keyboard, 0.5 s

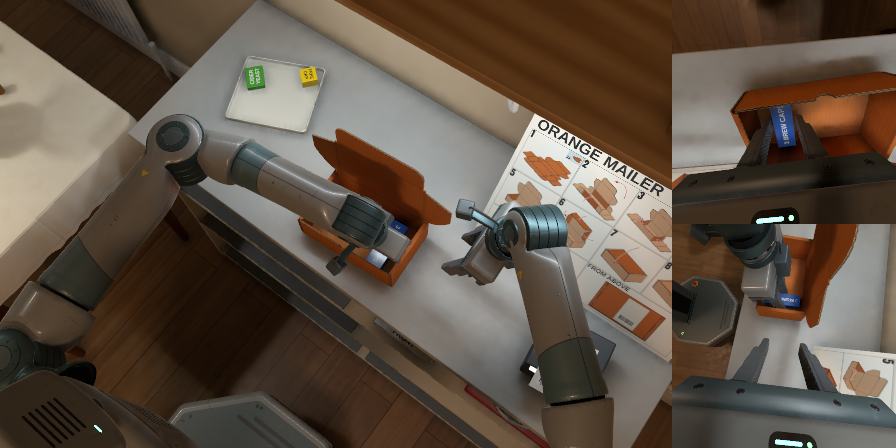R 116 1113 405, -31 93 22, 59 0 81, 55. L -14 1239 476, 15 97 22, -82 0 57, 44. Base. Camera 1263, -8 92 39, 100 9 0

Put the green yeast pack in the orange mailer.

L> a24 r75 s2 q2
